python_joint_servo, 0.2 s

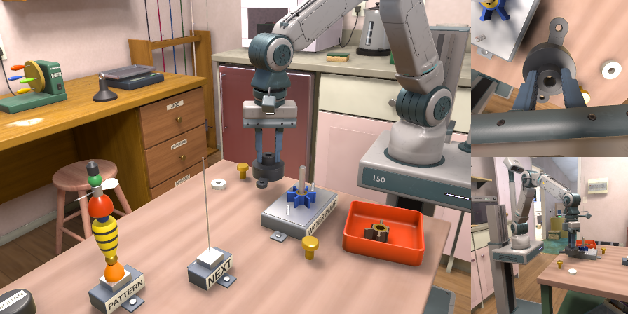R joints 29 25 2 95 -2 60 -58, 518 -242 1055, 1 -1 -100, 53 -85 1, 29. Torso joints 538. Base. Camera 1187 113 1395, -76 -50 -41, -54 84 -3
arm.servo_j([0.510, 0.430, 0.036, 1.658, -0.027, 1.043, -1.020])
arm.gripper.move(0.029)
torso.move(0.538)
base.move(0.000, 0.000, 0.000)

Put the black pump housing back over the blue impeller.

arm.servo_j([0.453, 0.384, 0.033, 1.588, -0.024, 1.159, -0.906])
arm.gripper.move(0.000)
